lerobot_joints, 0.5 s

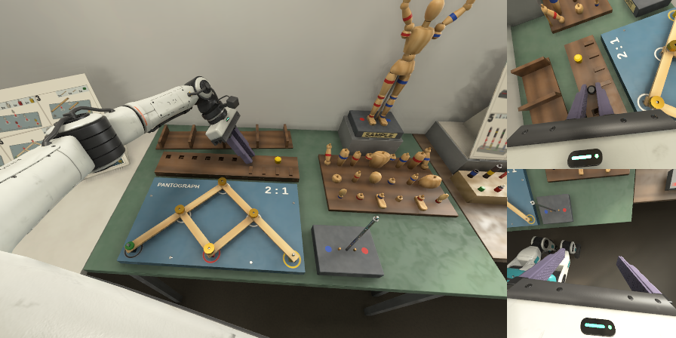R joints 101 85 -70 132 -67 112 -128, 280 -342 300, 0 0 -100, 0 -100 0, 128. L joints 68 26 -72 40 -76 75 -85, 611 172 48, 0 -55 -84, -100 0 0, 21. Torso joints 339. Base. Head 16 50. Camera 145 21 564, 62 18 -76, 28 -96 0
{"right_j1.pos": 100.9, "right_j2.pos": 84.6, "right_j3.pos": -69.7, "right_j4.pos": 131.9, "right_j5.pos": -67.3, "right_j6.pos": 111.9, "right_j7.pos": -128.0, "right_grip.pos": 100, "left_j1.pos": 68.1, "left_j2.pos": 25.7, "left_j3.pos": -71.7, "left_j4.pos": 40.0, "left_j5.pos": -75.6, "left_j6.pos": 74.8, "left_j7.pos": -84.6, "left_grip.pos": 16, "t1.pos": 339.4, "forward.pos": 0.0, "left.pos": 0.0, "turn_left.pos": 0.0, "pan.pos": 16.1, "tilt.pos": 49.8}

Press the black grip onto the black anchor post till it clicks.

{"right_j1.pos": 100.9, "right_j2.pos": 84.5, "right_j3.pos": -69.7, "right_j4.pos": 131.9, "right_j5.pos": -67.3, "right_j6.pos": 111.9, "right_j7.pos": -128.0, "right_grip.pos": 100, "left_j1.pos": 68.7, "left_j2.pos": 43.2, "left_j3.pos": -70.7, "left_j4.pos": 68.8, "left_j5.pos": -75.3, "left_j6.pos": 75.7, "left_j7.pos": -70.4, "left_grip.pos": 0, "t1.pos": 339.4, "forward.pos": 0.2, "left.pos": 0.0, "turn_left.pos": 0.0, "pan.pos": 16.1, "tilt.pos": 49.7}
